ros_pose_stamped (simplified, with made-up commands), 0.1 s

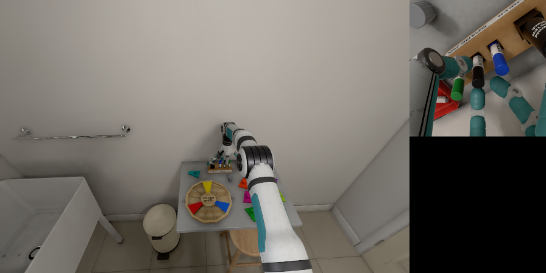R 783 46 868, 0 0 -100, 100 3 0, 29, tips 0 -22 146, 112 -36 130, 13 18 147, -13 18 146, -112 -36 131. Base. Camera 31 186 1651, 79 -1 -61, -1 -100 0
pose: {position: {x: 0.7828, y: 0.0463, z: 0.8682}, orientation: {x: -0.695, y: -0.719, z: -0.001, w: 0.001}}
gripper: {position: 0.0287}
thumb: {thumb_x: 0.0000, thumb_y: -0.0223, thumb_z: 0.1464}
index: {index_x: 0.1115, index_y: -0.0362, index_z: 0.1305}
middle: {middle_x: 0.0133, middle_y: 0.0182, middle_z: 0.1471}
ring: {ring_x: -0.0130, ring_y: 0.0179, ring_z: 0.1465}
little: {little_x: -0.1115, little_y: -0.0360, little_z: 0.1305}
base: {forward: 0.0000, left: 0.0000, turn_left: 0.000}

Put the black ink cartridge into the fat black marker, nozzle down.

gripper: {position: 0.0294}
thumb: {thumb_x: 0.0000, thumb_y: -0.0233, thumb_z: 0.1473}
index: {index_x: 0.1133, index_y: -0.0367, index_z: 0.1294}
middle: {middle_x: 0.0137, middle_y: 0.0185, middle_z: 0.1470}
ring: {ring_x: -0.0137, ring_y: 0.0185, ring_z: 0.1473}
little: {little_x: -0.1132, little_y: -0.0364, little_z: 0.1287}
base: {forward: -0.0001, left: -0.0002, turn_left: 0.000}
